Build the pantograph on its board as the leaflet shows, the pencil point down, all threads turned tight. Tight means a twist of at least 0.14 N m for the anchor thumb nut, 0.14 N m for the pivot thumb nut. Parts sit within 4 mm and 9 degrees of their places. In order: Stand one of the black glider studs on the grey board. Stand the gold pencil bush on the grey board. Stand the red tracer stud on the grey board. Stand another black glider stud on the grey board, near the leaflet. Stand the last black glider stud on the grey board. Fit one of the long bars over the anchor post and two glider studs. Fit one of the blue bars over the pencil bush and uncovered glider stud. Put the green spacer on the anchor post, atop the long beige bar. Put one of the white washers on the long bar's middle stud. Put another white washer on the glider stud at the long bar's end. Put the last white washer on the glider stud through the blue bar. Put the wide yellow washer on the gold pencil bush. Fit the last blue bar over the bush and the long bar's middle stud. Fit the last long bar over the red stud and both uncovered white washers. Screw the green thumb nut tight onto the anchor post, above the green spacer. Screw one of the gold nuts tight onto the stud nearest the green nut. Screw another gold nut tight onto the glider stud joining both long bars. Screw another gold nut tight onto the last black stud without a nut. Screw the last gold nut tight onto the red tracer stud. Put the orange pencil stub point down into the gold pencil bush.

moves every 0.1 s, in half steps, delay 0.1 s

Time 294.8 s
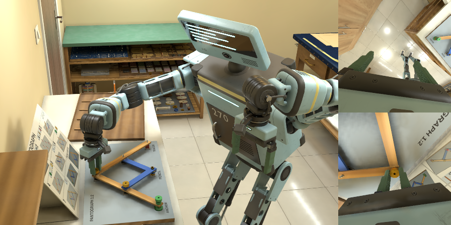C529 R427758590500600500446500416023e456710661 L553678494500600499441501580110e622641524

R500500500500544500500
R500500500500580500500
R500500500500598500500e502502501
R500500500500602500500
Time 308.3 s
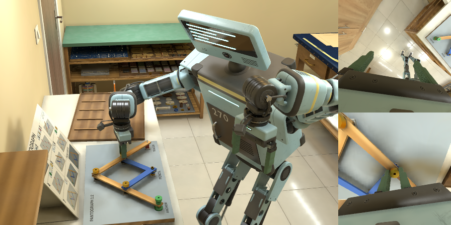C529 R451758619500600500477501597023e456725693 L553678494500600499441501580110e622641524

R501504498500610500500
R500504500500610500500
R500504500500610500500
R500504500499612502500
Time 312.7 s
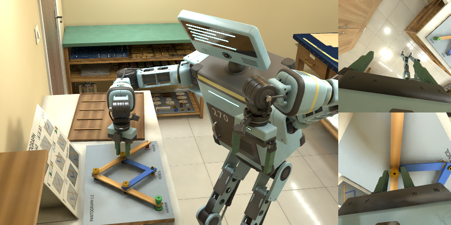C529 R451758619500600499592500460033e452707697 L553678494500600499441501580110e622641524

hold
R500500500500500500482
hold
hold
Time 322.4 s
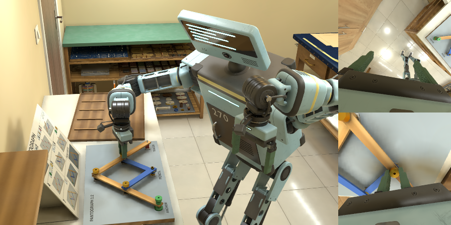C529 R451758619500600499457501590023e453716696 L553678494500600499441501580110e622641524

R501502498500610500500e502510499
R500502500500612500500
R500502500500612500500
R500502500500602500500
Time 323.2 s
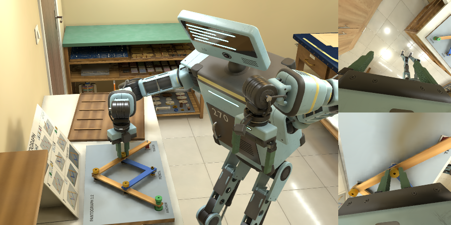C529 R451759619501600499583500555023e455720695 L553678494500600499441501580110e622641524

R500502500500500500510
hold
hold
hold
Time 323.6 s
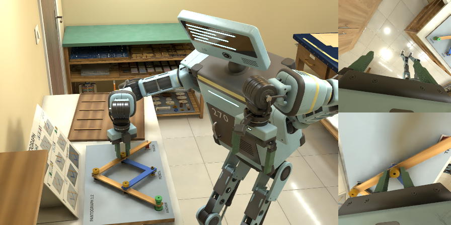C529 R451759619501600500584500555033e455720695 L553678494500600499441501580110e622641524

R500498500500492500500
R500498500500456500500e497488503
R500500500500418500500
R500500500500400500500
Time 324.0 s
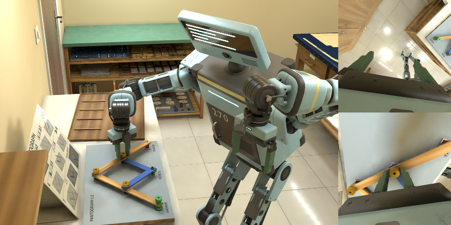C529 R451759618501600500580500560033e454719695 L553678494500600499441501580110e622641524

R500500500500394500500
R500498500498394499500
R500500500500396500500e495484503
R500500500500396500500
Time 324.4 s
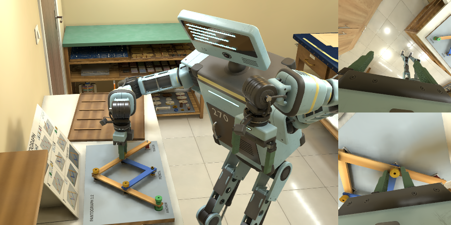C529 R451759618500600499508501600033e454717695 L553678494500600499441501580110e622641524

R500500500500396500500
R500500500500396500500
R500500500500394500500
R500500500500394500500
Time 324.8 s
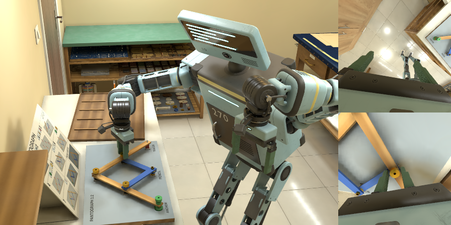C529 R451759619500600499435501576033e453715696 L553678494500600499441501580110e622641524

R500500500500396500500e496484501
R500498500500396500500
R500498500500396500500
R500500500500396500500
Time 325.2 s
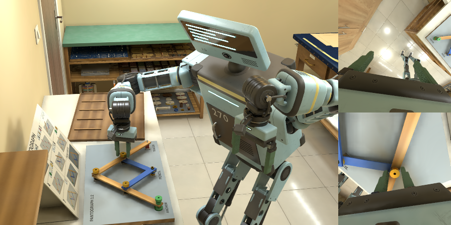C529 R451759619500600499400500508033e452712696 L553678494500600499441501580110e622641524

R500500500500394500500
R498500499500394500500
R498500499500396500500e498488501
R500500500500396500500
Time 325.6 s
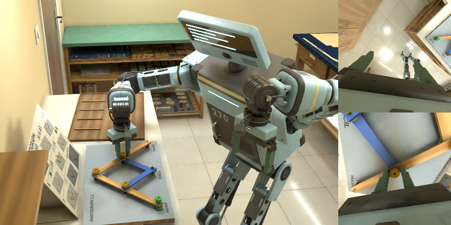C529 R451758618500600499424500435033e452711696 L553678494500600499441501580110e622641524

R500500500500402500500
R500500500500438500500
R500500500
hold
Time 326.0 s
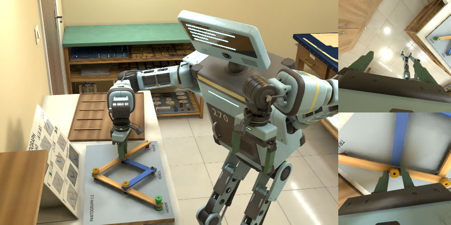C529 R451758618500600499479499402033e452710696 L553678494500600499441501580110e622641524

hold
R500500500500500500482
hold
hold
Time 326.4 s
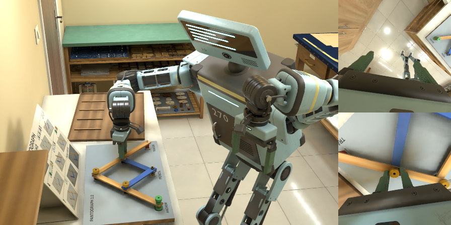C529 R451758618500600499480499402024e452710696 L553678494500600499441501580110e622641524

hold
R500500500500524500500
R500500500500564500500
R500500500500592500500e502502501
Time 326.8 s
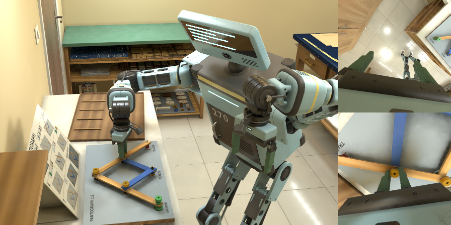C529 R451758618500600499474499404023e452710696 L553678494500600499441501580110e622641524

R500500500500602500500
R500500500500604500500
R500500500500602500500
R500500500500602500500
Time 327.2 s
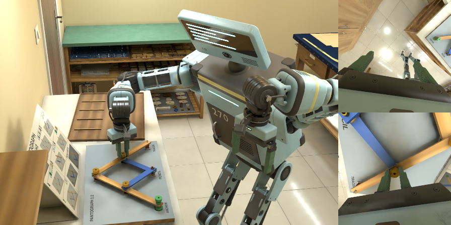C529 R451758618500600499416500445023e452711696 L553678494500600499441501580110e622641524

R500500500500604500500e501504498
R500500500500604500500
R500500500500602500500
R502500499500602500500
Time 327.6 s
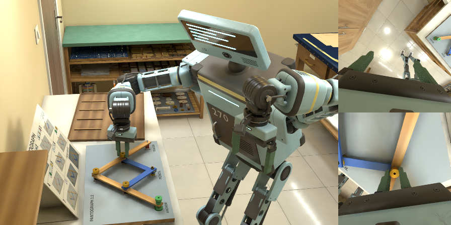C529 R451758619500600500404500529023e453713696 L553678494500600499441501580110e622641524

R502500499500602500500e500506500
R501500498498604499500
R500500500498604499500
R501500498498602499500
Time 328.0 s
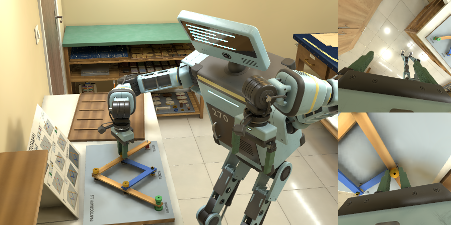C529 R451759619500600500443500582023e453715696 L553678494501600499441501580110e622641524

R501500498498604499500e502508499
R501500498498582499500
R501500498498542499500
hold
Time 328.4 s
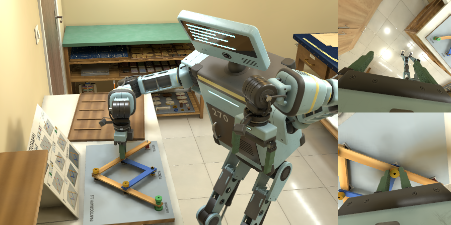C529 R451759619500600499509501600025e454717695 L553678494500600499441501580110e622641524

hold
R500500500500502500510
R500500500500502500509
hold
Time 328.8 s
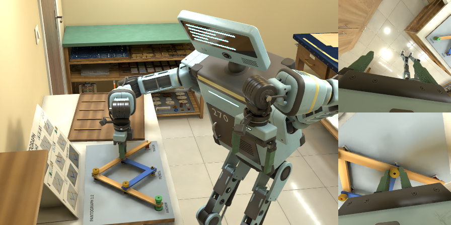C529 R451759619500600499514501599025e454717695 L553678494500600499441501580110e622641524

hold
R500502500
hold
hold
hold
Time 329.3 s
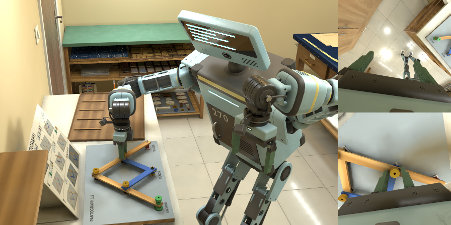C529 R451759618500600499515501599033e454717695 L553678494500600499441501580110e622641524

R500476500
R500456508501498498503
R493456544500494500500
R486470583500490500500
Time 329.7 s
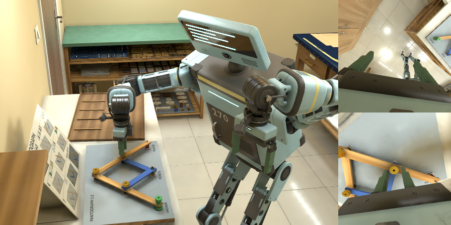C529 R451753620501600499513501599037e453715695 L553678494500600499441501580110e622641524

R483484611500480500500
R482496623501472498500
R479500627501464498500
R479500625500456500500
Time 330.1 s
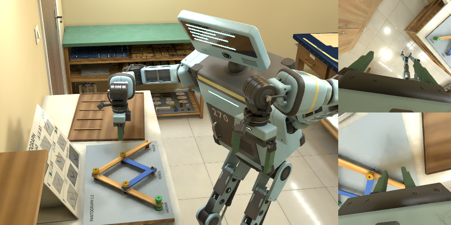C529 R447750644501600499497501600036e457711717 L553678494500600499441501580110e622641524

R481500627500450500500
R481500627500446500500
R479500627502440501500
R479500627502436501500
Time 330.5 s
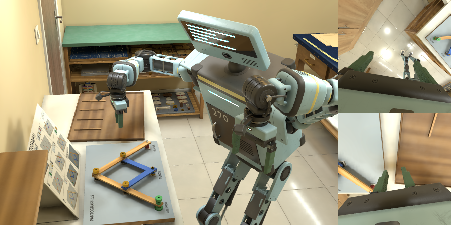C529 R442750672501600499459501591036e470701742 L553678494500600499441501580110e622641524

R479500627500434500500
R479498627500432500500e574442555
R479498627500428500500e569454543
R481500627500428500500e567460536
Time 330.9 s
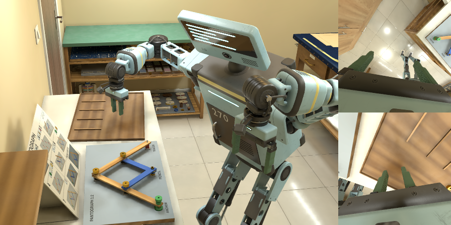C529 R438750696500600499425501566036e486687757 L553678494500600499441501580110e622641524

R481502625502430501500e559466528
R479500627502432501500e550474522
R479500627500434500500
R479500627500436500500
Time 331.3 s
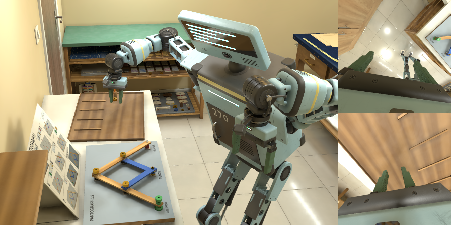C529 R434750724500600499402500520036e499680763 L553678494500600499441501580110e622641524

R481500627502440501500
R479502625502446501500
R481512619500452500500
R481524609500458500500
